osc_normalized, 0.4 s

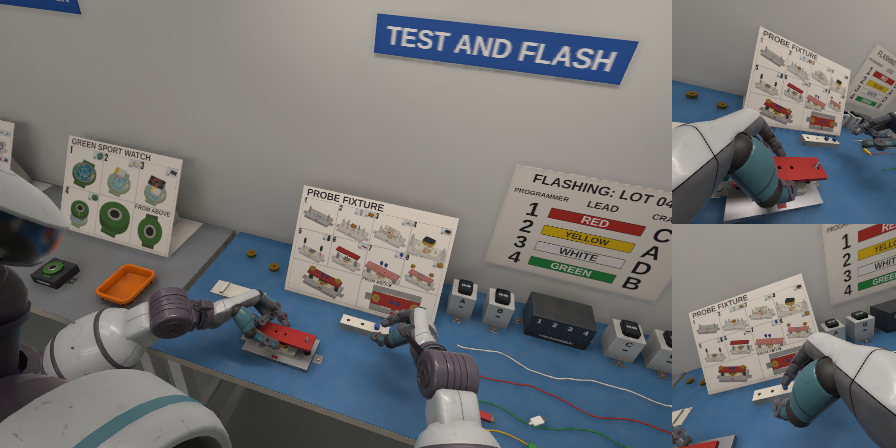R 657 -220 110, 10 75 -66, 99 -13 0, 12, tips 22 35 153, 23 81 155, 8 54 92. L 563 5 59, 16 -77 -61, -98 -20 0, 26, tips 21 -26 153, 22 -89 155, 9 -56 79. Camera 50 -398 858, 72 37 -59, 49 -87 4

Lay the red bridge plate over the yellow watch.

[0.352, -0.283, -0.109, -0.102, 0.005, 0.065, 0.78, 0.000, -0.028, 0.001, 0.001, 0.024, 0.002, -0.001, 0.002, 0.022, -0.024, 0.121, 0.218, 0.000, 0.000, 0.000, 0.41, 0.000, 0.044, 0.000, -0.007, -0.037, 0.000, 0.000, 0.011, 0.055]
